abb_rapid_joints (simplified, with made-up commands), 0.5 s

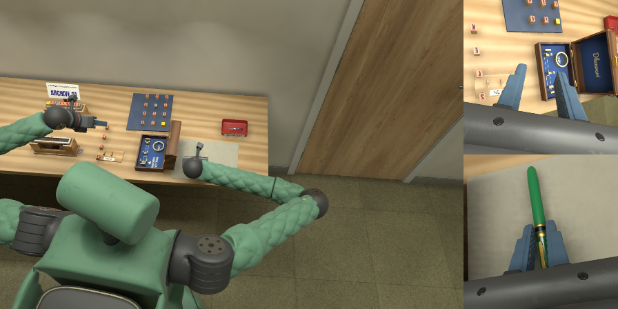R joints 59 41 -90 124 -164 77 82, 676 -62 19, 68 9 -73, 14 -99 0, 15. L joints 26 79 -29 136 -111 55 48, 622 332 243, 55 -39 -74, -20 -92 34, 36. Torso joints 704. Camera -223 -296 1482, 55 4 -84, 17 -98 6
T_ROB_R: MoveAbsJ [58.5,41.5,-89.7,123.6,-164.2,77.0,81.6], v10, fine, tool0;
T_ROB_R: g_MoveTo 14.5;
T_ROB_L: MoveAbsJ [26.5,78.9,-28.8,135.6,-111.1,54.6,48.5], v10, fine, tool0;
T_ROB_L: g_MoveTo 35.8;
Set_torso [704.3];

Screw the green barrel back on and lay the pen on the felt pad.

T_ROB_R: MoveAbsJ [58.5,41.4,-89.7,123.5,-164.2,76.9,81.6], v10, fine, tool0;
T_ROB_R: g_MoveTo 0.0;
T_ROB_L: MoveAbsJ [26.7,78.5,-28.9,135.6,-111.3,55.0,48.6], v10, fine, tool0;
